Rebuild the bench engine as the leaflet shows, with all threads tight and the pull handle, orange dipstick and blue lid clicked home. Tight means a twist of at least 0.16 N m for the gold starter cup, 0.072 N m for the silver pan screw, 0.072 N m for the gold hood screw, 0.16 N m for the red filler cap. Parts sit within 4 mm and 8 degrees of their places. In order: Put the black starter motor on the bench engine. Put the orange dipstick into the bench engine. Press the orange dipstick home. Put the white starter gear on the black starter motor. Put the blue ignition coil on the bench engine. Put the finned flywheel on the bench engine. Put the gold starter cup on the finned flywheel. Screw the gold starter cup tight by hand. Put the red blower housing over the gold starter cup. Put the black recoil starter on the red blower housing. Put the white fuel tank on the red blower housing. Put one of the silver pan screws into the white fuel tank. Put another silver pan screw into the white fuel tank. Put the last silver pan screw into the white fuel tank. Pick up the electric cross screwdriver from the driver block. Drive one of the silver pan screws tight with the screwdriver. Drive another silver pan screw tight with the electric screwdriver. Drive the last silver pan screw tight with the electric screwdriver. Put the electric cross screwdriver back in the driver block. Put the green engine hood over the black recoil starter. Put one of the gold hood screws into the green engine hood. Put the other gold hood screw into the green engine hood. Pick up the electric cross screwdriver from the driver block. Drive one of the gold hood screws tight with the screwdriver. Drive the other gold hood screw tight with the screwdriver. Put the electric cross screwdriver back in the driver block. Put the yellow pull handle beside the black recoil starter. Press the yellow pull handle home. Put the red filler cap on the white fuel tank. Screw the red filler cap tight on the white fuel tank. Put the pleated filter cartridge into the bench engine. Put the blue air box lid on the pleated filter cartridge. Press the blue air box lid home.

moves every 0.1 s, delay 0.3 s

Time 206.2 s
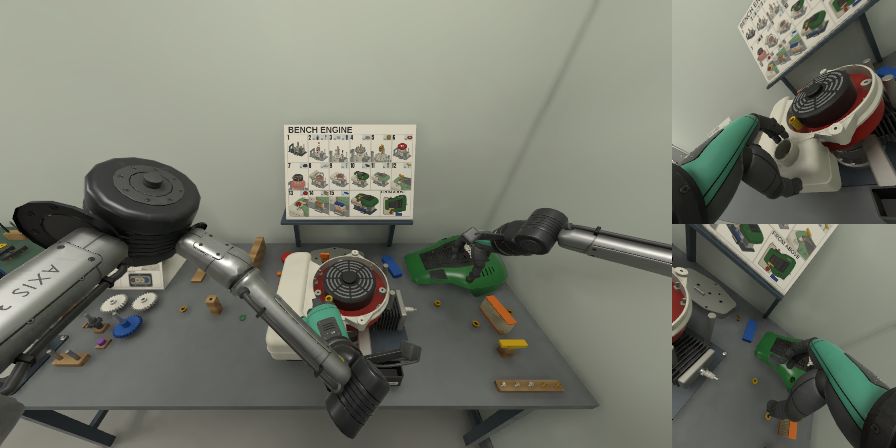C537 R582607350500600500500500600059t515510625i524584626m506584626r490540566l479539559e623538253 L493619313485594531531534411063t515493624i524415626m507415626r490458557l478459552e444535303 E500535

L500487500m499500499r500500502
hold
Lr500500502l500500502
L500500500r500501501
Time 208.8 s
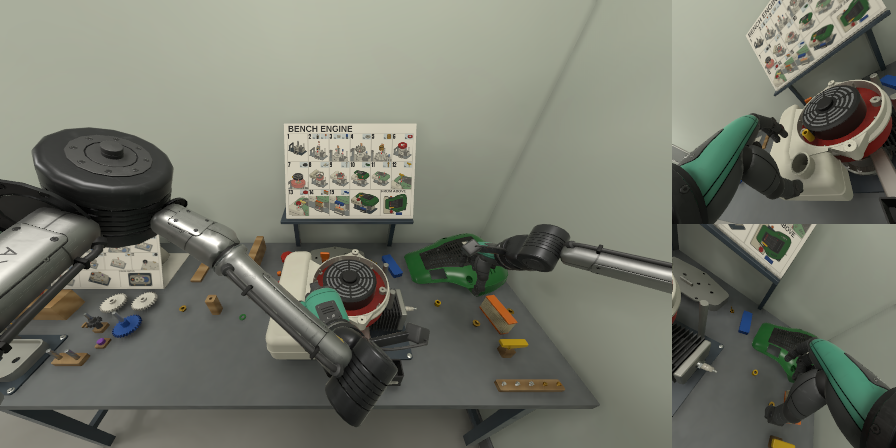C537 R585615344500600500513500599048t515505623i515592625m506544574r490540566l479539559e624540249 L493607313484594530532534411069t515495624i524411626m506411625r490460566l479461560e441528302 E500535

R518539467500519499500t501510498i501490497
R518538467500518500500t501511499i501490499
R519537466500518500500t500502500i500499499e500504499
R520535464500519500500t500501499i501497498m500500498r500500498l500500499
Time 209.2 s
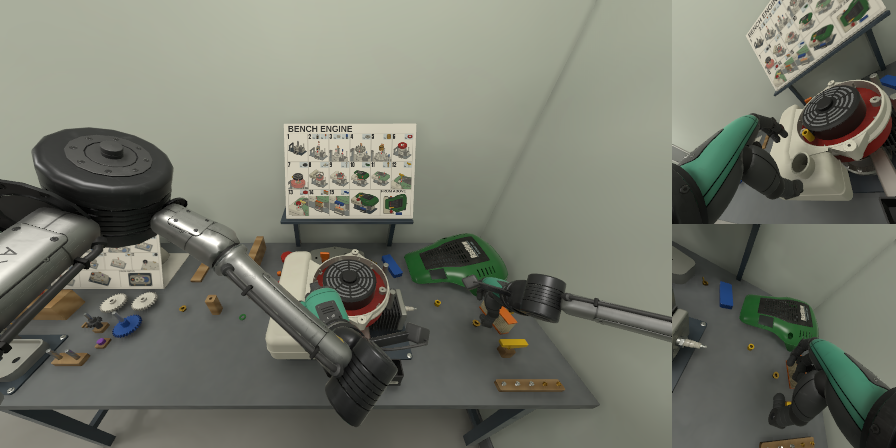C537 R593632331500600500539500592027t516519607i516576608m506544574r490540566l479539559e625544245 L493607313484594530532534411069t515495624i524411626m506411625r490460566l479461560e441528302 E500535

R520532465500518500500t500495500i501496500m500500501r500499500l500500501
R519529466499516500500t500501500i500496501m500500501r500500501
R516523472500512500500t501503500i500496501m500500501r500500501
R511515480500507500500
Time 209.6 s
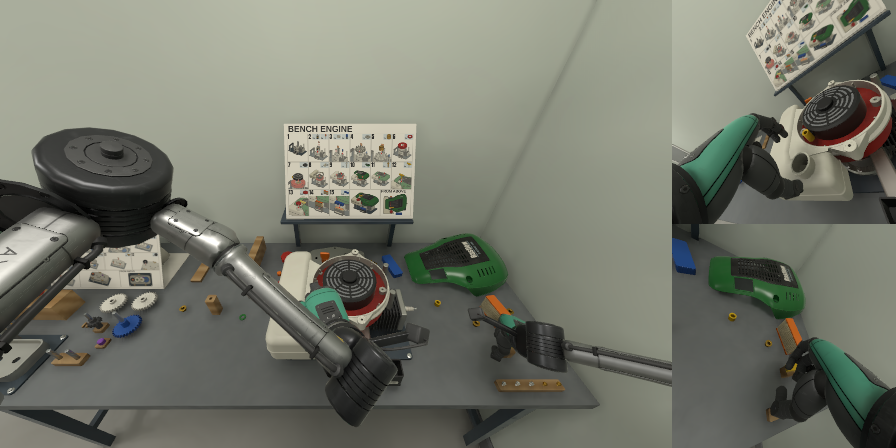C537 R600647319500600500559500581015t517527606i517570607m506544574r490540566l479539559e625546244 L493607313484594530532534411069t515495624i524411626m506411625r490460566l479461560e441528302 E500535

R506508488500503499500t500503500
R503503495t500503499i501495498m500500499r500500499l500500499
Rt500499500i500499500m500500501r500500499
Rt500500499i500498500m500500501
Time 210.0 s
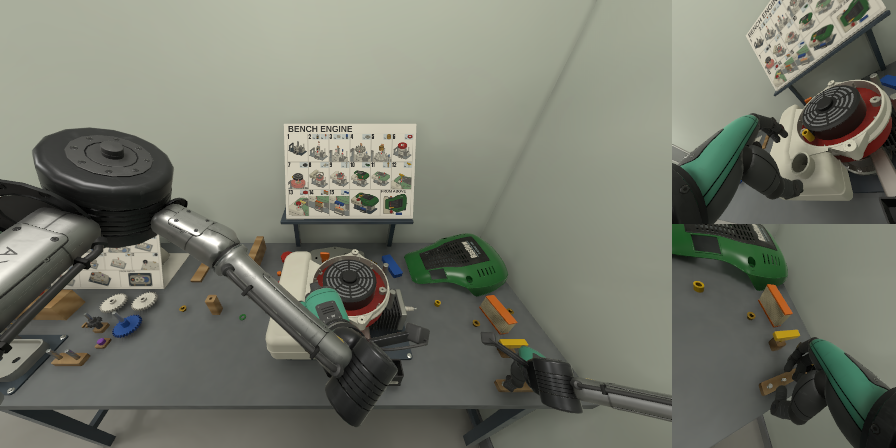C537 R608659305500600500575500566012t517528606i517565608m506543574r490540566l479539560e625548243 L493607313484594530532534411069t515495624i524411626m506411625r490460566l479461560e441528302 E500535

Rt500500501i499502501m500500501r500500501l501500500
Rr500500501
Ri500501500
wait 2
R499504502
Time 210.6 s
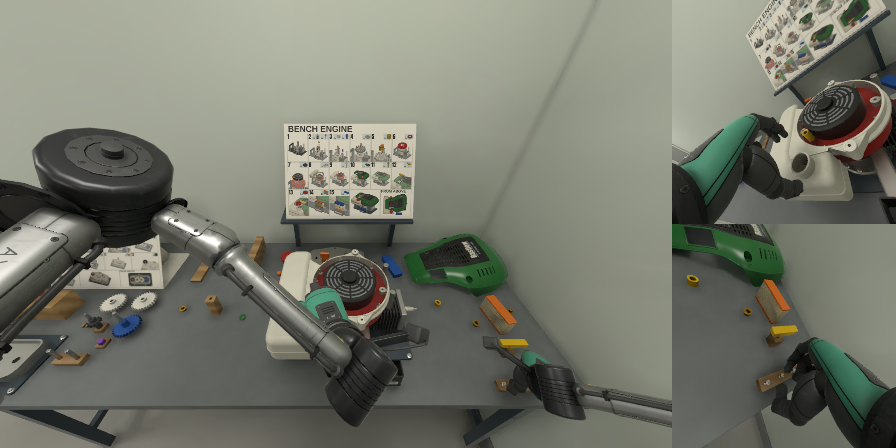C537 R608659304500600500575499566009t517529606i518563608m506543575r490540566l479539559e625548242 L493607313484594530532534411069t515495624i524411626m506411625r490460566l479461560e441528302 E500535

R499509503499500501500
R499513503
R500514502
R500512501500499500500
R500508500
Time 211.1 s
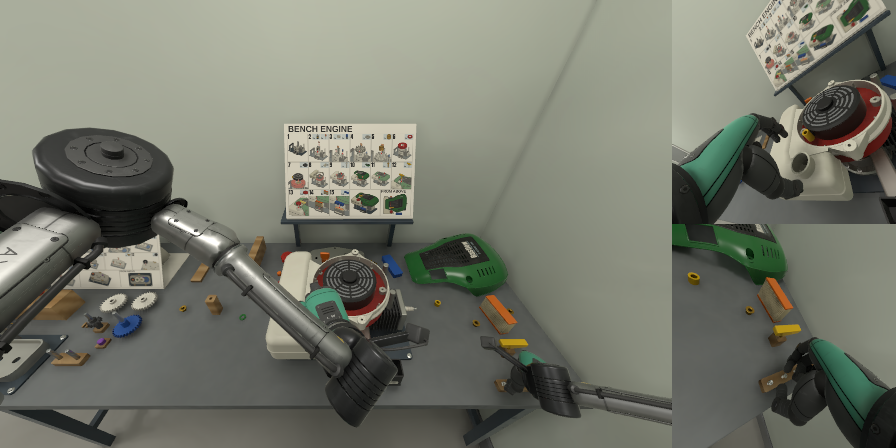C537 R608662305500600500575501566009t517530607i518564608m506543575r490540566l479539559e624549244 L493607313484594530532534411069t515495624i524411626m506411625r490460566l479461560e441528302 E500535

R500504500
R500502499
hold
hold
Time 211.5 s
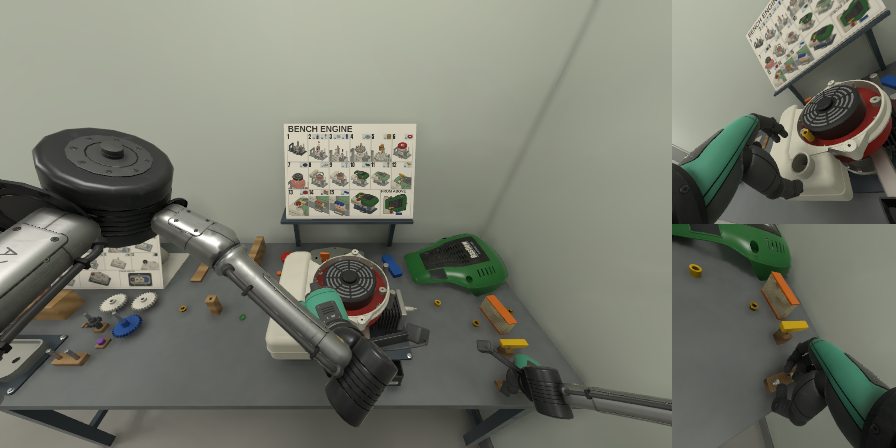C537 R608667305500600499575501566009t517530607i518564608m506543575r490540566l479539559e623551247 L493607313484594530532534411069t515495624i524411626m506411625r490460566l479461560e441528302 E500535

hold
R500501500
R500504500
R500505500
R500505500
R500505500
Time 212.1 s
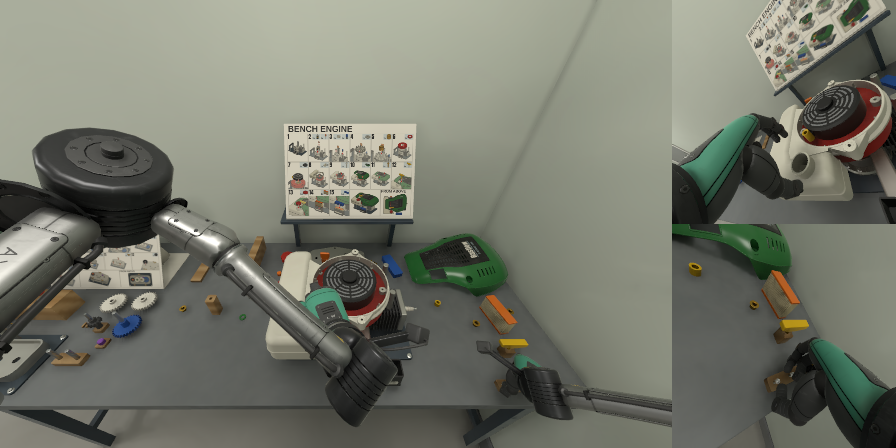C537 R608667305500600499575501566009t517530607i518564608m506543575r490540566l479539559e623552248 L493607313484594530532534411069t515495624i524411626m506411625r490460566l479461560e441528302 E500535

R500505500
R500505500
R500505500
R500505500
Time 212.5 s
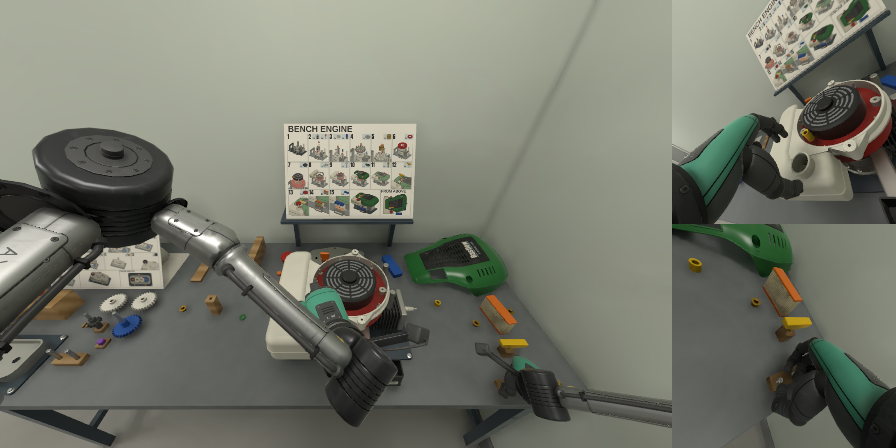C537 R608670305499600499575501566009t517530607i518564608m506543575r490540566l479539559e622553249 L493607313484594530532534411069t515495624i524411626m506411625r490460566l479461560e441528302 E500535

R500504500
R500503500
R500503500
R500503500
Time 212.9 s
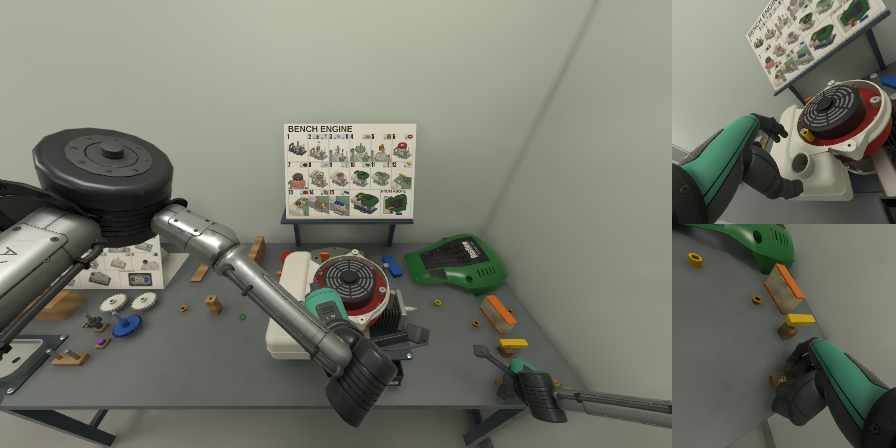C537 R608672305500600499575501566009t517530607i518564608m506543575r490540566l479539559e622554251 L493607313484594530532534411069t515495624i524411626m506411625r490460566l479461560e441528302 E500535

R500503500
R499503500
R500499500
R500499500
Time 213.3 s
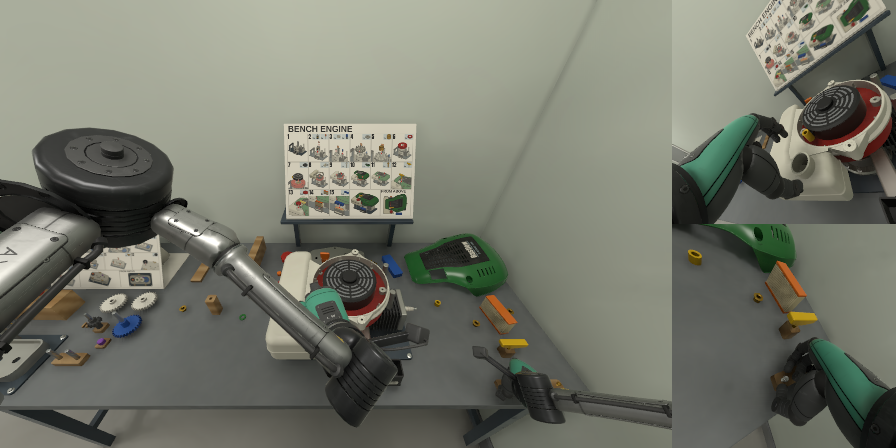C537 R608673305500600500575501566009t517530607i518564607m506543575r490540566l479539559e621555251 L493607313484594530532534411069t515495624i524411626m506411625r490460566l479461560e441528302 E500535

R500500500
hold
hold
hold
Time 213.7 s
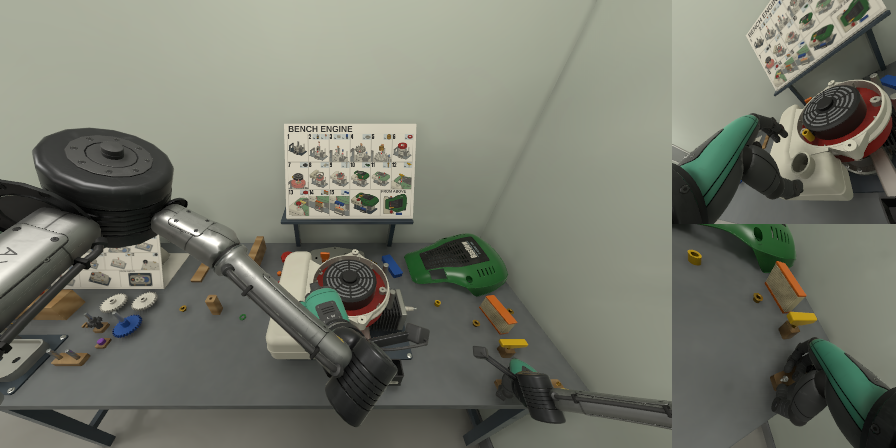C537 R609673305500600500575501566009t517530607i518564607m506543575r490540566l479539559e621555251 L494607313484594530532534411069t515495624i524411626m506411625r490460566l479461560e441528303 E500535

R500498499
R500497499
R501496500
R501496500501500499500
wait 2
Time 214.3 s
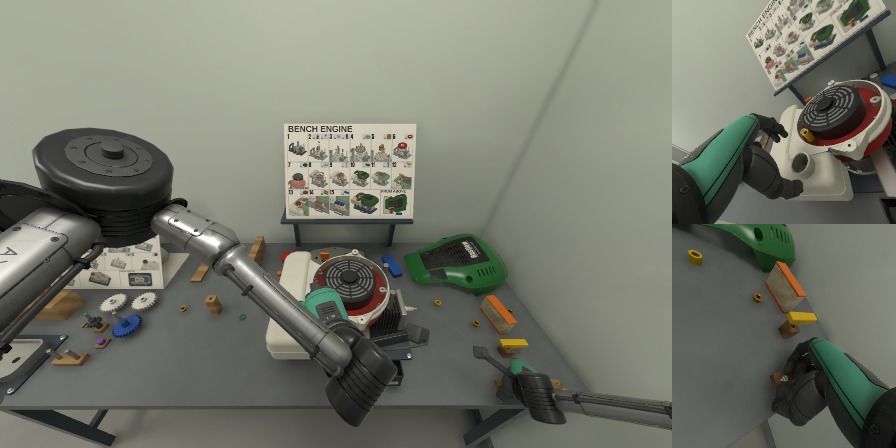C537 R608673305499600499575501566009t517530607i518564608m506543575r490540566l479539559e621555251 L493607313484594530532534411069t515495624i524411626m506411625r490460566l479461560e441528302 E500535

hold
Rt500505500i500495500
hold
hold
Rt500502500i500495500
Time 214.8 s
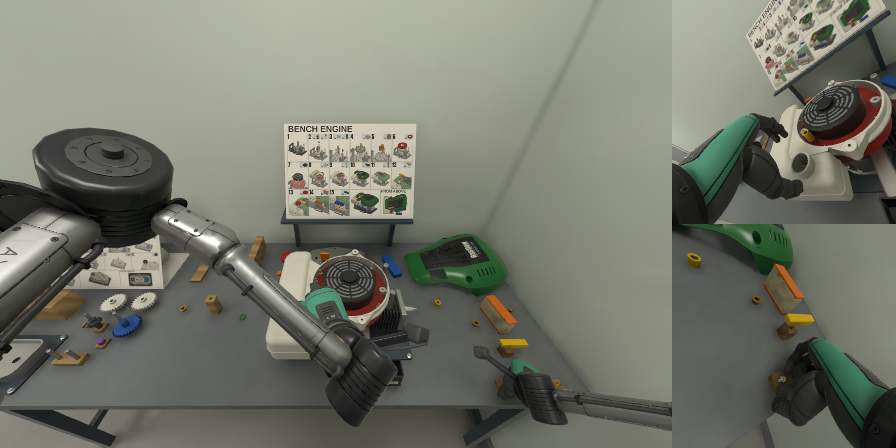C537 R609672305500600500575500566009t517530607i518564608m506543575r490540566l479539559e622555250 L493607313484594530532534411069t515495624i524411626m506411625r490460566l479461560e441528302 E500535

Ri500495500
Rt500501500
Rt501502500i501495500
Rt500500499i500499499m500500499r500500499
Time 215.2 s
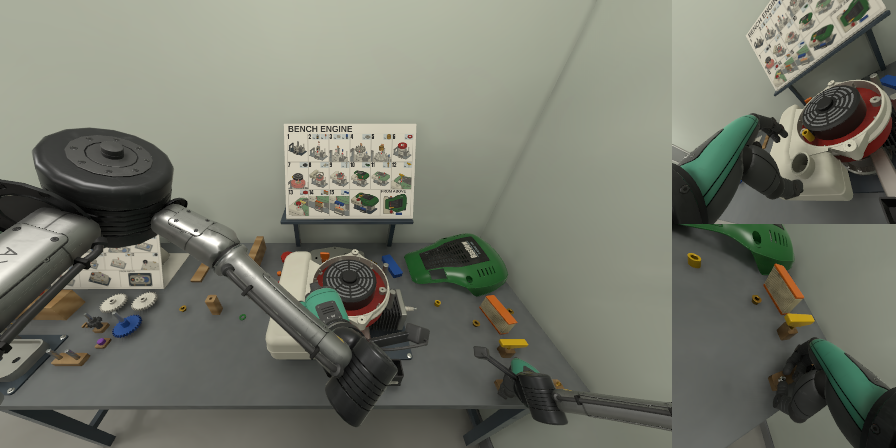C537 R609672305500600500575500566002t517534607i518560608m506543575r490540566l479539559e622555250 L493607313484594530532534411069t515495624i524411626m506411625r490460566l479461560e441528302 E500535

Rm500500498r500500498l500500499
Rm500500497r500500497l500500498
Rt500502499i500498499l500500498
Ri500498500m500500498r500501498
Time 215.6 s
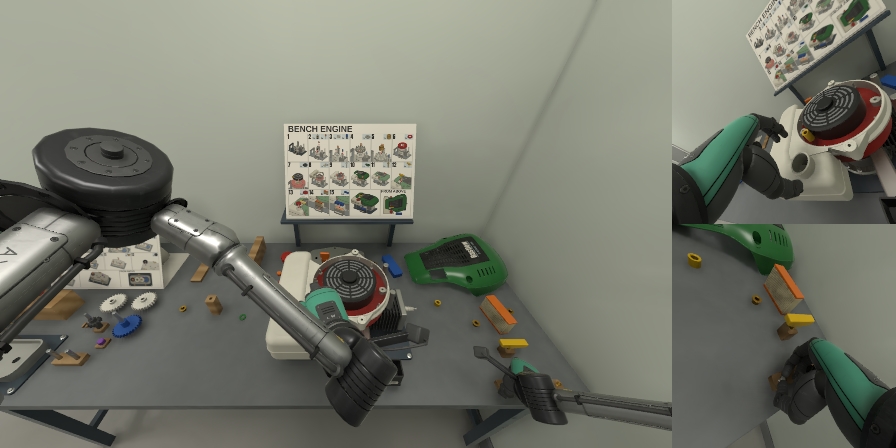C537 R609672305500600500575500566000t518535607i519555609m506543574r490540566l479539559e622555250 L493607313484594530532534411069t515495624i524411626m506411625r490460566l479461560e441528302 E500535

Rl500500499
R500494500m500500499
R500483500
R494474505500498500500
